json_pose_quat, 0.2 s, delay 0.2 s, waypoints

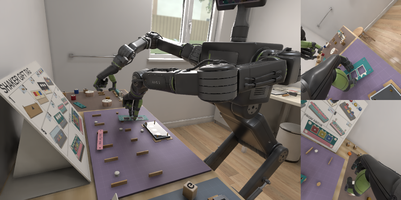R 536 -299 103, 0 -1 -100, 99 -15 0, 14, tips 17 26 106, 17 68 108, 6 43 74, -10 40 66, -21 39 60. L 439 -139 26, 9 -2 -100, 8 100 -2, 29, tips 15 -27 123, 23 -72 125, 6 -69 124, -10 -40 60, -21 -40 55. Base. Camera 683 567 345, -40 -86 -31, -91 40 5
{"right": {"position": [0.536, -0.299, 0.103], "rotation": [0.002, 0.759, 0.651, -0.002], "gripper": 0.014, "thumb": [0.017, 0.026, 0.106], "index": [0.017, 0.068, 0.108], "middle": [0.006, 0.043, 0.074], "ring": [-0.010, 0.040, 0.066], "little": [-0.021, 0.039, 0.060]}, "left": {"position": [0.439, -0.139, 0.026], "rotation": [0.047, 0.037, 0.998, -0.010], "gripper": 0.029, "thumb": [0.015, -0.027, 0.123], "index": [0.023, -0.072, 0.125], "middle": [0.006, -0.069, 0.124], "ring": [-0.010, -0.040, 0.060], "little": [-0.021, -0.040, 0.055]}, "base": [0.000, 0.000, 0.000]}

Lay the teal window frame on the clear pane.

{"right": {"position": [0.537, -0.299, 0.102], "rotation": [0.001, 0.758, 0.652, -0.002], "thumb": [0.018, 0.027, 0.106], "index": [0.018, 0.067, 0.108]}, "left": {"position": [0.438, -0.141, 0.032], "rotation": [0.048, 0.040, 0.998, -0.010], "gripper": 0.035, "thumb": [0.015, -0.022, 0.124], "index": [0.024, -0.075, 0.125], "middle": [0.006, -0.074, 0.125], "ring": [-0.011, -0.041, 0.061], "little": [-0.021, -0.040, 0.056]}, "base": [0.000, -0.001, 0.000]}
